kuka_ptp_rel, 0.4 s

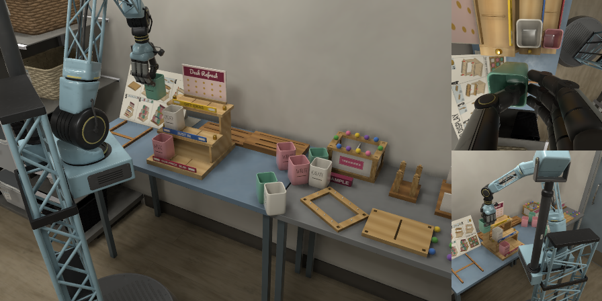R joints -25 17 25 114 -11 48 -153, 456 409 347, 3 2 -100, -87 -49 -4, 0, tips 0 -13 175, 30 9 177, 0 9 178, -30 8 178. Torso joints 598. Base. Camera -137 -1249 1020, 43 74 -52, 85 -52 -3

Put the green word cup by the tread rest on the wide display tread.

PTP_REL {A1 7.02, A2 0.43, A3 -1.14, A4 -4.97, A5 1.06, A6 3.81, A7 -9.51}
